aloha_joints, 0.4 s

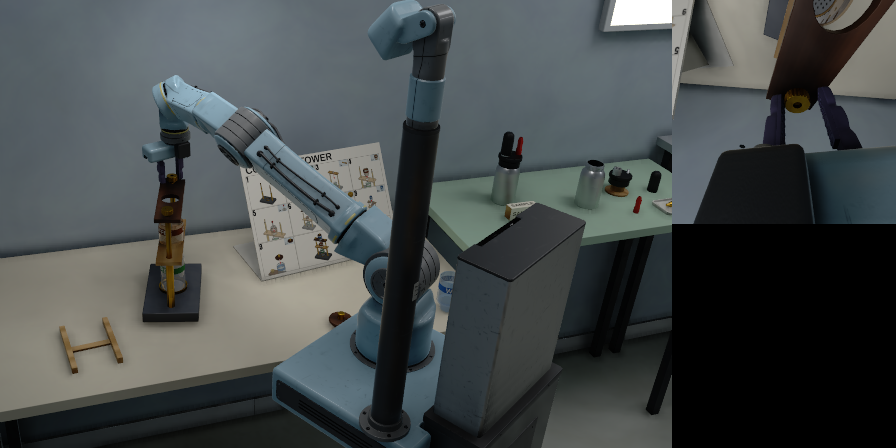R joints -9 63 -40 46 6 95 145, 749 -47 296, 0 -1 -100, 21 98 -1, 34. Torso joints 567. Base. Camera -627 1089 1159, 54 -69 -49, -76 -64 6
[-0.165, 1.105, -0.700, 0.799, 0.107, 1.666, 2.530, 0.47, 0.567, 0.000, 0.000, 0.000]

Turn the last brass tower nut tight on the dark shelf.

[-0.085, 1.128, -0.509, 0.662, -0.076, 1.709, 1.752, 0.47, 0.567, 0.000, 0.000, 0.000]
